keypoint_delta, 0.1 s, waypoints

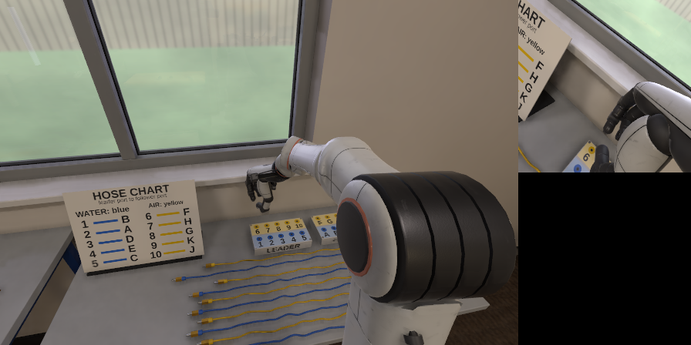R -9 549 621, -11 99 -4, -45 -1 89, 9, tips 25 44 155, 25 89 157, 9 62 105, -14 57 94, -30 56 85. Base. Camera 774, 0 56 83, 100 0 0

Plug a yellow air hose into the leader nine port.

R500561480434486500445483494t500500500i500499500m500501500r500500500l500500500 B500500500
